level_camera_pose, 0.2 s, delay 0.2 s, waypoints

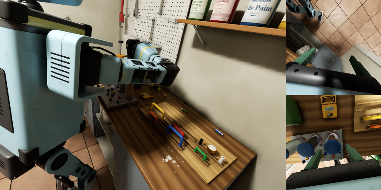R -40 353 823, -1 100 -1, 62 0 -79, 77. L -689 339 914, 1 100 0, -91 1 42, 110. Base. Camera 538, 6 50 86, 99 -12 0
R490588456499600499562500421077 L328585479501600500409501542110 B500500500

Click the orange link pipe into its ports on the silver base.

R500588443505600497586494449030 L328585479500600500409500542110
